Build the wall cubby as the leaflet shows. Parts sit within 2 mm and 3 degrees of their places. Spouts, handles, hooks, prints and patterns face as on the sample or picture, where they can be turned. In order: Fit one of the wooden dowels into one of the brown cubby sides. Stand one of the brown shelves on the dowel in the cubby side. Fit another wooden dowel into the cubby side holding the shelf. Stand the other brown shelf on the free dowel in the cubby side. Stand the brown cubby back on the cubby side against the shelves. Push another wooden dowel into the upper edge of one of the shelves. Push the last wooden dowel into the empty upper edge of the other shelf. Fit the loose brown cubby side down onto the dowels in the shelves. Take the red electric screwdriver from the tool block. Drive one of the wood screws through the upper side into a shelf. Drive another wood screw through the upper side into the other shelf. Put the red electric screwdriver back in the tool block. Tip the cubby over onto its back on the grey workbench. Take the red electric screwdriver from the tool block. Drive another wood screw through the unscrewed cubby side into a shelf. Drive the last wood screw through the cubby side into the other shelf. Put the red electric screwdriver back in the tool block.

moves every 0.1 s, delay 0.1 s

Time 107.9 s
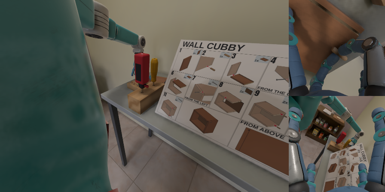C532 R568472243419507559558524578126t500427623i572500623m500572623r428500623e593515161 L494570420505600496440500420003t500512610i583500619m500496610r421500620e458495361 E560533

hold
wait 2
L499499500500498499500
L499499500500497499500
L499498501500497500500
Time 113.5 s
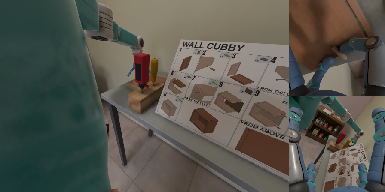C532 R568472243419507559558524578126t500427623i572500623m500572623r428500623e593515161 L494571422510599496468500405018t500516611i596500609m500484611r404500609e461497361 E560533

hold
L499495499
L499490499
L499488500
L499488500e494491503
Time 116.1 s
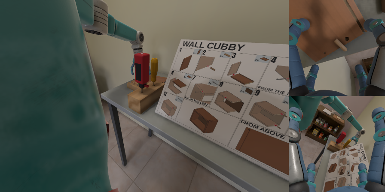C532 R568472243419507559558524578126t500427623i572500623m500572623r428500623e593515161 L494565422510599496469500405103t500558623i558500623m500442623r443500623e456492362 E560533

L499499500t500495500i489500500m500511500r511500500
L499499500500499499500t500495500i489500500m500511500r511500500
Lt500493500i488500500m500512500r512500500
L499498500500499500500t500492500i488500500m500512500r512500500
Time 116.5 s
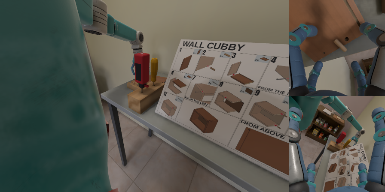C532 R568472243419507559558524578126t500427623i572500623m500572623r428500623e593515161 L494565422511599496470500405079t500550623i543500623m500458623r458500623e456492362 E560533

Lt500491500i488500500m500512500r512500500
L499499500499499500500t500491500i488500500m500512500r512500500
Lt500490500i488500500m500512500r512500500
L500498499500499500500t500488500i487500500m500513500r513500500
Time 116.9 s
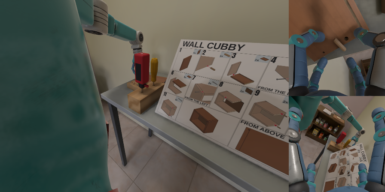C532 R568472243419507559558524578126t500427623i572500623m500572623r428500623e593515161 L494565422511599495471499404058t500540623i531500623m500470623r469500623e457492362 E560533

Lt500488500i487500500m500513500r513500500
L499498500500499500500t500487500i494500500m500506500r506500500
L499499500t500487500i494500500m500506500r506500500
Lt500490500i498500499m500502499r502500499
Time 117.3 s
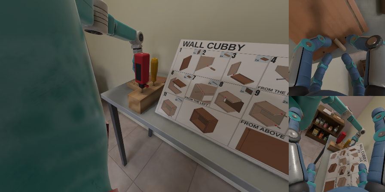C532 R568472243419507559558524578126t500427623i572500623m500572623r428500623e593515161 L494565422511599496472499404032t500525623i521500624m500480624r480500624e457492362 E560533

L499499499500499500500t500494497i486500495m500514495r514500495
Lt500497500i498500500m500502500r502500500
L499498500t500494498i492500497m500508497r508500497
L500498500500499499500t500487494i486500491m500514491r514500491
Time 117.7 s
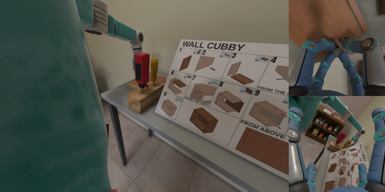C532 R568472243419507559558524578126t500427623i572500623m500572623r428500623e593515161 L494565422511599496473499404018t500518622i514500622m500486622r486500622e456492362 E560533

Lt500499500i501500500m500499500r499500500
L499499500500499500500t500503502i507500503m500492503r492500503
Li510500505r490500505
L499499499499499500500t500503502
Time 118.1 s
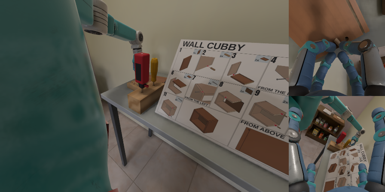C532 R568472243419507559558524578126t500427623i572500623m500572623r428500623e593515161 L494565422511599496474499403018t500516622i514500622m500485622r485500622e456492362 E560533

L499498499
hold
L499498500500499500500
hold
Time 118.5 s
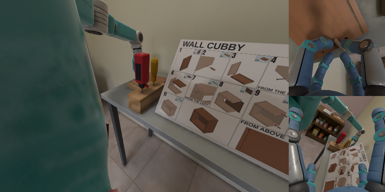C532 R568472243419507559558524578126t500427623i572500623m500572623r428500623e593515161 L494564422511599495476498403021t500517623i517500623m500483623r483500623e457492362 E560533

hold
L500499500500499500500
hold
hold
